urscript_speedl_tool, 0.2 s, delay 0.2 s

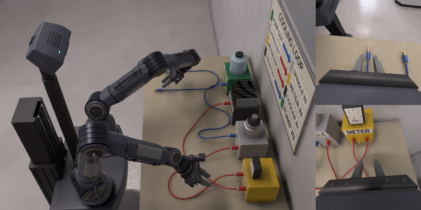R 118 1251 786, 64 77 2, 2 0 -100, 32. L -50 1328 1443, -67 74 1, 1 0 100, 29. Base. Camera 1386, -5 72 69, 100 6 0

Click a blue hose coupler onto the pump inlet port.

speedl(in_tool([0.000, 0.000, 0.000, 0.00, 0.00, 0.00]), a=5) # right
rq_move(180) # right
speedl(in_tool([-0.021, -0.005, 0.074, 0.01, 0.01, 0.00]), a=5) # left
rq_move(187) # left
set_base([0.000, 0.000, 0.00])
